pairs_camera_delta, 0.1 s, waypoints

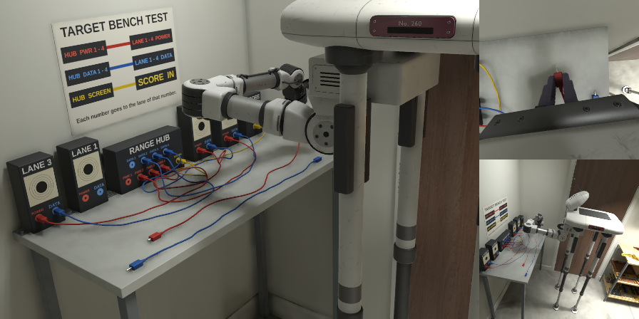R 218 -98 1723, 28 70 66, 85 13 -51, 15. Base. Camera 1450, -7 -93 -35

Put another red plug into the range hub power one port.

position x=-86 y=-11 z=-54 rotation rx=-0.7 ry=-13.0 rz=-4.9 grip=-15 | base forward=+0 left=+0 turn_left=+0.0
